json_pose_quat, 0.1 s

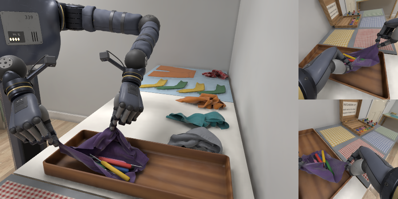R 542 -66 102, 23 40 -88, 88 -47 2, 0, tips 15 41 123, 17 53 124, 7 45 63, -10 42 56, -22 42 51. L 564 94 105, -16 -39 -91, -92 39 0, 0, tips 15 -39 125, 17 -52 126, 6 -45 63, -10 -43 56, -22 -41 51. Base. Camera 1056 -220 401, -69 64 -34, 67 74 4
{"right": {"position": [0.542, -0.066, 0.102], "rotation": [0.116, -0.831, -0.501, -0.211], "gripper": 0.000, "thumb": [0.015, 0.041, 0.123], "index": [0.017, 0.053, 0.124], "middle": [0.007, 0.045, 0.063], "ring": [-0.010, 0.042, 0.056], "little": [-0.022, 0.042, 0.051]}, "left": {"position": [0.564, 0.094, 0.105], "rotation": [0.179, 0.538, -0.815, 0.121], "gripper": 0.000, "thumb": [0.015, -0.039, 0.125], "index": [0.017, -0.052, 0.126], "middle": [0.006, -0.045, 0.063], "ring": [-0.010, -0.043, 0.056], "little": [-0.022, -0.041, 0.051]}, "base": [0.000, 0.000, 0.000]}

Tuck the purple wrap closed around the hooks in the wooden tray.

{"right": {"position": [0.541, -0.067, 0.101], "thumb": [0.017, 0.052, 0.118], "index": [0.019, 0.042, 0.119], "ring": [-0.011, 0.042, 0.056]}, "left": {"position": [0.562, 0.080, 0.103], "rotation": [0.179, 0.537, -0.815, 0.120], "thumb": [0.016, -0.056, 0.120], "index": [0.019, -0.037, 0.120], "little": [-0.021, -0.041, 0.051]}}
